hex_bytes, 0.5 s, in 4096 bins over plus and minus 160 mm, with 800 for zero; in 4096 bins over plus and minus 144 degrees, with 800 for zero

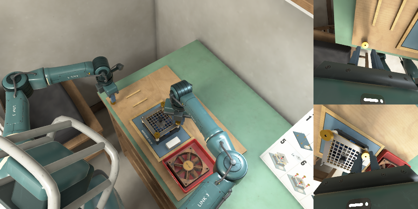R 60 944 525, -1 100 -1, 98 1 -20, 22. L -235 979 675, 1 100 1, 57 0 -82, 31. Base. Camera 1854, -2 84 54, 100 3 0

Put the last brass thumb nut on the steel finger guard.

8098037FC800801B93D6F800800800800800800B74800800800
